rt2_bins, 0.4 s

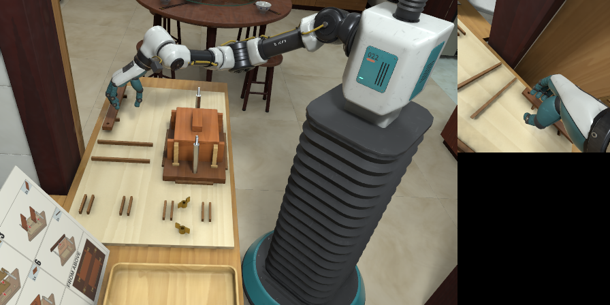R 484 -569 116, -1 0 -100, 85 -53 -1, 44, tips 15 17 124, 21 77 126, 4 76 125, -13 77 122, -27 79 109. Base. Camera 1053 305 777, -61 -48 -63, -68 73 10

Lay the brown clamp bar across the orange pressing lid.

0 110 64 106 128 128 100 139 128 128 128 128 128 128 128 128 128 128 128 128 128 128 128 128 128 128
